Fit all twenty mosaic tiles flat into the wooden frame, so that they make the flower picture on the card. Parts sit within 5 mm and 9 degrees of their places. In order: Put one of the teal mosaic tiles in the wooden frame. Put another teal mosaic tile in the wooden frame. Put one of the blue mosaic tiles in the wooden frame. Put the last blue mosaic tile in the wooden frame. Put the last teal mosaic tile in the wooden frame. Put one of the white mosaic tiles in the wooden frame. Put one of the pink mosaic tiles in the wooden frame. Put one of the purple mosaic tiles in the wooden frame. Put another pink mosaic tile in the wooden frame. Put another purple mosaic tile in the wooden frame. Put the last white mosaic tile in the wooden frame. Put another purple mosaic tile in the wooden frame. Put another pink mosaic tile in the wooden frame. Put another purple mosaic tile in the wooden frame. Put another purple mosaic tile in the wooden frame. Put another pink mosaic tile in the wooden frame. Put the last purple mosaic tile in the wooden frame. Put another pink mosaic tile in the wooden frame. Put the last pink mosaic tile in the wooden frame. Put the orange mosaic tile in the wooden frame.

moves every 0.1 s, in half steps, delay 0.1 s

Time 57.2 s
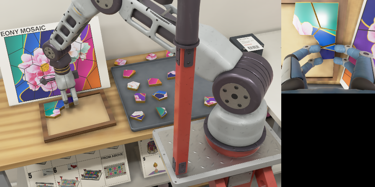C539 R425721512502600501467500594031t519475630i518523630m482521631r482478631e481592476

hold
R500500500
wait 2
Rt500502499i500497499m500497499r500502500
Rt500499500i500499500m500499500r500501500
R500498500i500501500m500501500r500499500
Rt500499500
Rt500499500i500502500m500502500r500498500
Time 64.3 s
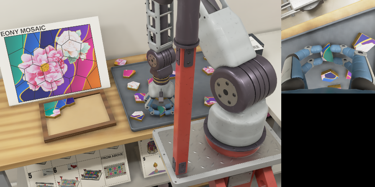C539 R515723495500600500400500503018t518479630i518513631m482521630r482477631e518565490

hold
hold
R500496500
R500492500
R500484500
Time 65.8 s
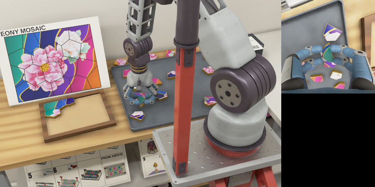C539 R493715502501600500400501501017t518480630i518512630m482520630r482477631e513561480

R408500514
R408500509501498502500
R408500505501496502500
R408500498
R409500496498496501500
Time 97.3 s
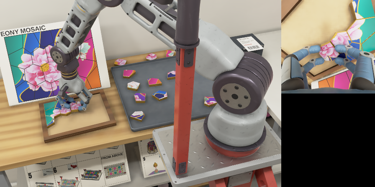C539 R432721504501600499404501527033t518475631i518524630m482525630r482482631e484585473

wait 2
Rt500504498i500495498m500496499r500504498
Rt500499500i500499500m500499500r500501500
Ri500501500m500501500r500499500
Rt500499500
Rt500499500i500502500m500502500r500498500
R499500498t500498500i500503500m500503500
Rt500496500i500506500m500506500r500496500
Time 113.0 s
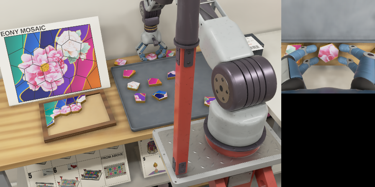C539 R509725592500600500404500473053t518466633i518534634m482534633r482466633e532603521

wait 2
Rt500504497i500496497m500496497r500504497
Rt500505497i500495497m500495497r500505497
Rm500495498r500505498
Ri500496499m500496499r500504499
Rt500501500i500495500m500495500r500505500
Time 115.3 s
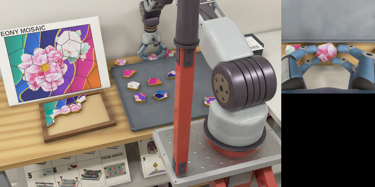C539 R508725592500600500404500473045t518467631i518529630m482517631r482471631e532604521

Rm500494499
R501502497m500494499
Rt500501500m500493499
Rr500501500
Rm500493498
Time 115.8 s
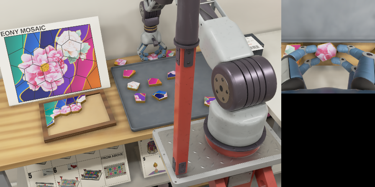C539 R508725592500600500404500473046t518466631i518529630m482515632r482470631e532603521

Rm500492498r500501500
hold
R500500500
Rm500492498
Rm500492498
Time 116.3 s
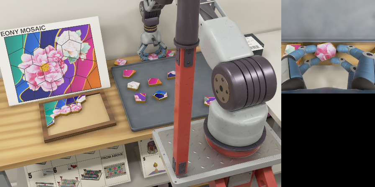C539 R508725592500600500404500473047t519465632i518529630m482513633r482469631e532603521

Rm500492498
R500500500t500504500i500498500m500495497r500503499
Rt500505499i500497499m500494496r500505498
Rm500495496
Rr500503499
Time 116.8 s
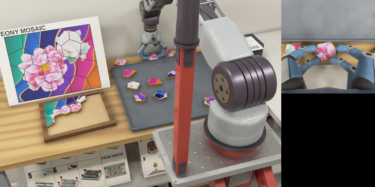C539 R508725593500600500404500473045t519466632i518527630m482511633r482471631e532604521

hold
Rt500502500i500499500m500497499r500501500
R502502495t500499500i500499500m500500501r500499500
Rt500499501i500501500m500501500
R502504495t500498502
Rt500498503i500502500m500502500r500498500
Rt500498503i500502500m500502500r500498500
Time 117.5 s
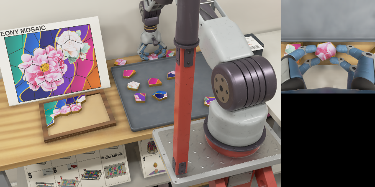C539 R508725592500600500404500473047t519465633i518527630m482512632r482470631e532603521

Rt500495506i500505502m500506500r500495504
Rt500497505i500505503m500510499
Rt500500502m500514498r500498502
Rm500516498
Rt500502498i500501501m500511499
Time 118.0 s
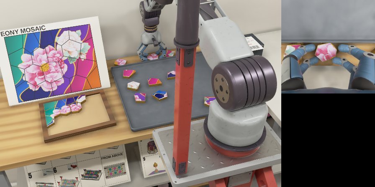C539 R509725592500600500404500473056t519460639i518533632m482521631r482465634e532603521

Rm500508502
R500498500m500505504
R500496500t500501499m500503503
R500488500t500502498
R500474500t500502497
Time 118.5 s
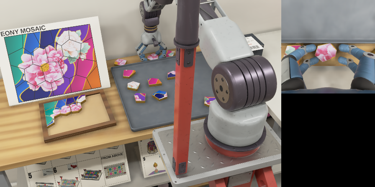C539 R509725592500600500404500473055t519463637i518534633m482534633r482466634e532603521

R500460500t500502497
R500454500
R500468500t500501499
R500496500
R500516500
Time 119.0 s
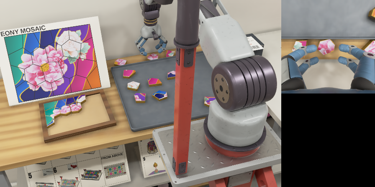C539 R509716592500600500404500473052t519466634i518534633m482534633r482466634e533597519

R500520500
R500514500
hold
hold
hold
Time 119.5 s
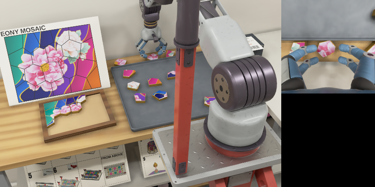C539 R509720592500600500404500473052t519466633i518534633m482534633r482466634e532600520

R501502506505504502500t500499502i500502502m500501502r500499502
R502504510512506503500
R503504512515508504500r500499501
R503504512514508503500
R504504514514510503500
R503504512514508503500
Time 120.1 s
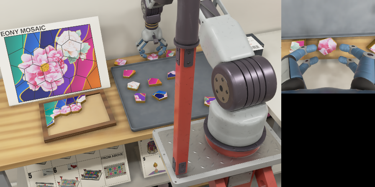C539 R509721594498600509403500478055t519465635i518536635m482535635r482465635e533597519

R501508508510506502500
R499514503
R500516500
R500514500
R500510500
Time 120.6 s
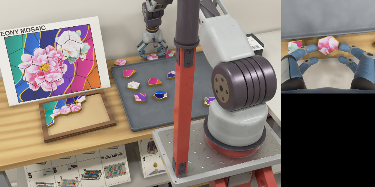C539 R509723596497599516402500482055t519465635i518536635m482535635r482465635e533597519

R500508500
hold
hold
hold
Rt500502498i500498498m500498498r500502498
Rt500506495i500495495m500495495r500505495
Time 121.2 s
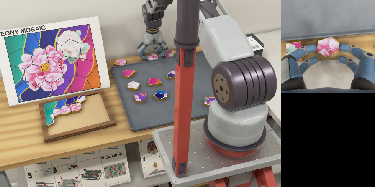C539 R509725596497599516402500482055t519465635i518536635m482535635r482465635e533599519

Rm500495496r500505496
Rt500499500i500500501m500496497
Rt500497503i500501502m500496500r500504500
Rm500495500r500505500
Rm500495500r500505500
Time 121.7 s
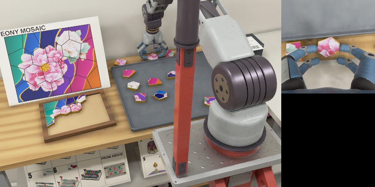C539 R509725596497599516402500482052t519466633i518535634m482529631r482471631e533599519

Rm500495500r500505500
Rm500495500r500505500
Rm500495500r500505500
Rm500495500r500505500
Rm500495500r500505500
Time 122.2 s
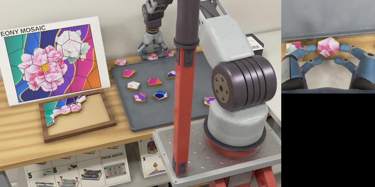C539 R509725596497599516402500482054t519465635i518535634m482522631r482478631e533599519

Rm500495500r500505500
Rm500495500r500505500
Rm500495500r500505500
Rm500495500r500505500
Rm500495500r500505500
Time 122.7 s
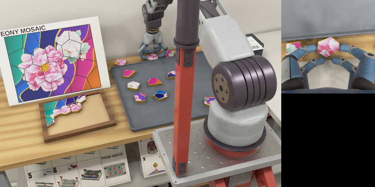C539 R509725596497599516402500482053t519465635i518535634m482515631r482485631e533599519

Rm500495500r500505500
Rm500495500r500505500
Rm500495500r500505500
Rt500500499i500499500m500497500r500503500
Rt500504496i500495498m500497498r500503498
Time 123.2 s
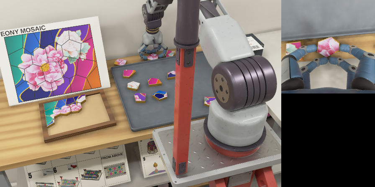C539 R509725596497599516402500482053t519465635i518535634m482508631r482492631e533599519

Rt500507496i500491497m500494496r500505496
Rt500502498i500500499m500497500r500503500
Rt500501500i500498500m500497499r500503499
Rt500503500i500494499m500494497r500506497
Rt500505499i500490498m500491494r500509494
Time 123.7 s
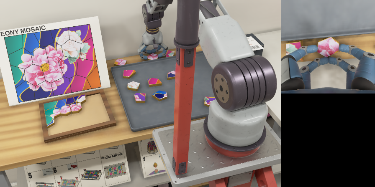C539 R509725596497599516402500482050t519468632i518534633m482506631r482494631e533599519

hold
hold
hold
R498500501500506500500
R496500502500512500500
R496500502500518500500
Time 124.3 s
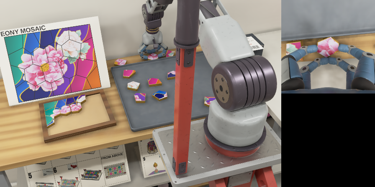C539 R509724596498599516401500483047t519468632i518532633m482506630r482494630e533599519

R497500503500520500500
R497500503500518500500
R496500502500512500500
hold
hold
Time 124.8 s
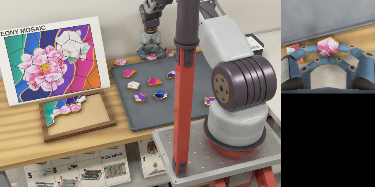C539 R508724597500599516400500498047t519468632i518532633m482506630r482494630e532599519

hold
Rt500503499i500496499m500496498r500504498
Rt500499500i500499500m500499500r500501500
Rt500500501i500500501m500501500r500499500
Rt500500501i500501502
Rt500500501i500501502m500501499r500499499
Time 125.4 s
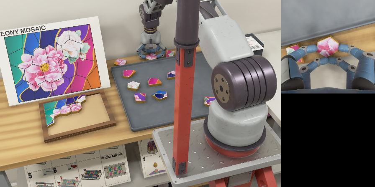C539 R508724597500599516400500498050t519467633i518533634m482507631r482493631e531599519

Rt500500502i500501503m500501500r500499500
Rt500494508i500505508m500505500r500495500
Rt500491512i500509511m500512500r500488500
Ri500507508m500514500r500486500
Rt500496504i500510506m500515500r500485500
Rt500494501i500511504m500513500r500487500
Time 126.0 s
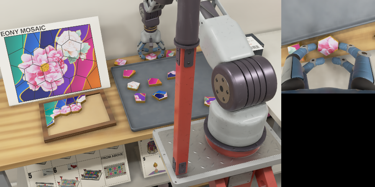C539 R508723597500599516400500498057t519462644i518536644m482519631r482481630e532599519

Rt499497499i500512503m500512502r500487502
Rt499498498i500514503m500509503r500491503
Rt500498500i500515503
R500512500t500497501i500516502
R500510500t500501500i500517502
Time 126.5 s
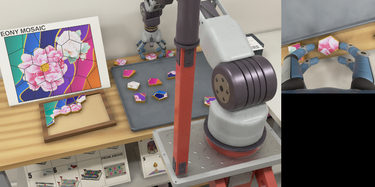C539 R509723597499599515400499498063t518458644i518537645m482533633r482467633e532599519

R500506500501502497500t500503497i500518501m500501500
R499500498t500504496i500517501
R498496496498496496500t500503496i500514500
R499492492492486497500t500502496i500506499
R500492489488480497500t500502497i500493499
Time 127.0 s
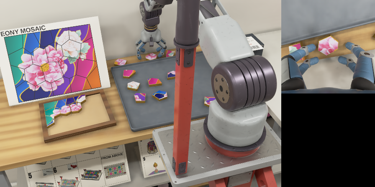C539 R508722596499599514400500496078t518462640i518555647m482534634r482466633e532598519

R501492487486478497500t500502497i500487497
R501492487486476497500t500502498i500487496
R501492487484476498500t500502498i500491496
R501494491488482498500i500495496
Ri500497496
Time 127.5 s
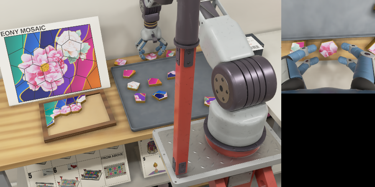C539 R508720593500600501403500476060t518465635i518541642m482534634r482466633e532599520

R499498498498498501500i500497496
R500500500i500498496
Rt500500499i500498496
Ri500498496
R498506501500496500500t500502497i500497497m500498498r500501498
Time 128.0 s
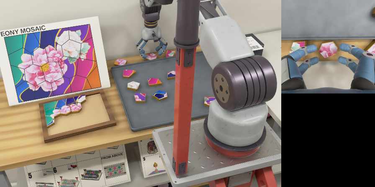C539 R509720592500600500403500474055t518465635i518536636m482534634r482466633e533600520

R497514503500490500500t500502499i500498500m500498499r500502499
R497522503500488500500t500503500i500494500m500494498r500506498
R498524501t500501499i500498497m500500499r500500499
R500520500t500501500i500497498m500498499r500502499
R500514500t500500498i500501497m500502499r500498499
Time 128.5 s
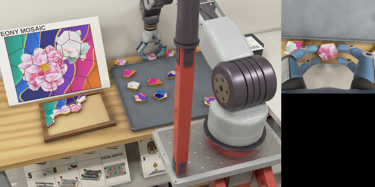C539 R508724593500600500405500468047t518468633i518531633m482531632r482470631e532603521

Rr500498500
Rm500502500r500498500
R500500500
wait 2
Rt500503500i500497500m500496500r500503500
Rt500504500i500495500m500495500r500505500
hold
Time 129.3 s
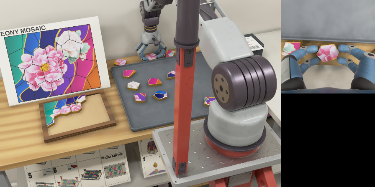C539 R508725593500600500405500468046t518469631i518531631m482531631r482469631e532604521

Rt500504499i500495499m500495499r500505499
Rt500506499i500495499m500494499r500506499
Rt500500499i500499499m500499499r500501499
Rt500502498i500495498m500496498r500504498
Rt500504498i500492497m500492497r500507497
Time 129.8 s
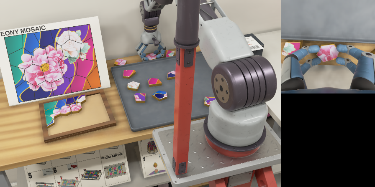C539 R508725593500600500405500468040t518472631i518528631m482528631r482473631e532604521

Rt500506498i500490497m500491497r500510497
hold
Rt500504499i500493498m500494498r500507498
hold
Rr500507497
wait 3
R500496500
R500488500
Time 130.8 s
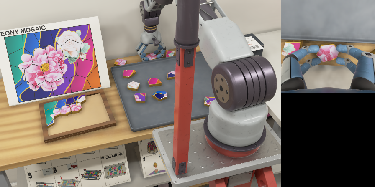C539 R508725593500600500405500468039t518472631i518527631m482527631r482472631e532604521

R500478500
R499472498
R495468489500504500500
R492468475500510500500
R482470458500518500500
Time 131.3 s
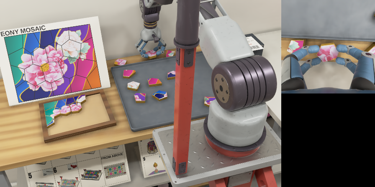C539 R508720592500600500405500469039t518472631i518527631m482527631r482472631e532600520

R474476439499524498500
R466484426499528498500
R463492420500532500500
R460498417500534500500
R458500418498534501500t500505498i500492497m500493498r500508497
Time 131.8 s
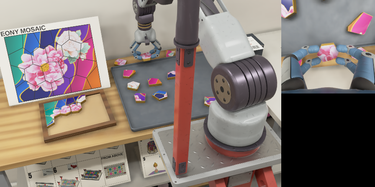C539 R501715576500600501400500490039t518472631i518527631m482527631r482472631e528587512

R456500419498534501500i500491497m500492498r500509497
R456500419498534501500t500506498i500490496m500491497r500510496
R453500420500534500500
R451500421500534500500
R449500422500534500500
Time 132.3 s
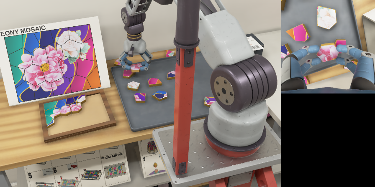C539 R490715556500600500402500521039t518472631i518527631m482527631r482472631e520578502

R448500425498532501500
R446500425498532501500
R444500426498534501500
R442500427500534500500
R441500430500534500500
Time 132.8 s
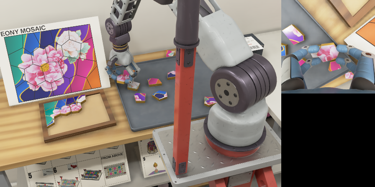C539 R476714536500600500413500549039t518472631i518527631m482527631r482472631e510574493

R439500430500534500500
R440500432498534501500
R438500433498534501500
R435500435500534500500
R433500435500534500500
